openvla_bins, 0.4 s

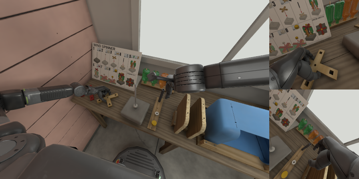R 161 15 480, 1 63 77, 23 -76 61, 23, tips 15 20 124, 15 73 125, 6 43 74, -10 41 66, -21 39 60. L -205 59 723, 36 69 63, -38 72 -58, 33, tips 15 -14 125, 15 -80 125, 6 -44 74, -10 -40 66, -21 -39 60. Base. Head 16 48. Camera 1367, -1 -63 -78

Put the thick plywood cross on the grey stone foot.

128 128 128 128 128 128 60 128 128 128 128 128 128 128 128 128 128 128 128 128 128 128 128 129 130 128 128 128 71 128 130 128 128 131 128 128 128 128 128 128 128 128 128 128 128 128 128 128 128
